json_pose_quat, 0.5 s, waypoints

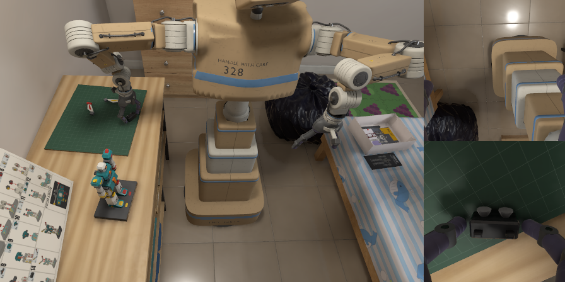R 3 -498 807, 1 0 -100, -79 62 0, 58, tips 0 -38 146, 0 37 147. L 346 220 1026, 0 0 -100, 0 -100 0, 126, tips 0 75 146, 0 -74 147. Base. Camera 906 -231 1784, -61 9 -79, 6 100 7
{"right": {"position": [0.003, -0.498, 0.807], "rotation": [0.003, -0.438, 0.899, -0.001], "gripper": 0.058, "thumb": [0.000, -0.038, 0.146], "index": [0.000, 0.037, 0.147]}, "left": {"position": [0.346, 0.220, 1.026], "rotation": [0.000, -1.000, 0.000, 0.001], "gripper": 0.126, "thumb": [0.000, 0.075, 0.146], "index": [0.000, -0.074, 0.147]}, "base": [0.000, 0.000, 0.000]}

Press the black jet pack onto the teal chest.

{"right": {"gripper": 0.027, "thumb": [0.000, -0.006, 0.136], "index": [0.000, -0.006, 0.130]}}
